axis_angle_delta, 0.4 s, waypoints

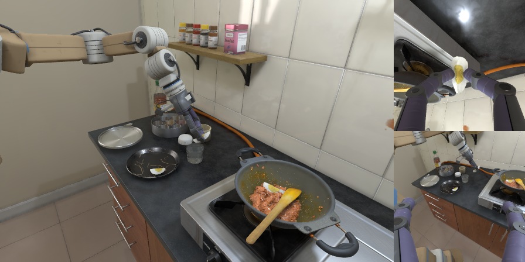R 280 -17 429, 15 93 -35, 97 -20 -13, 126, tips 0 -74 146, 0 74 147. L 477 473 215, 50 -6 -86, -8 99 -12, 11, tips 0 14 146, 0 -14 147. Camera 555 -142 557, -13 87 -47, 99 15 1

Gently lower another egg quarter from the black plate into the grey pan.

right position: 0.0 -0.1 0.0; rotation: 0.66 -0.74 0.11 0.1
left position: 12.4 -10.3 4.0; rotation: 0.08 -0.31 -0.95 8.1; gripper: 0.0; thumb: 0.0 -0.1 -0.1; index: 0.0 0.3 -0.1
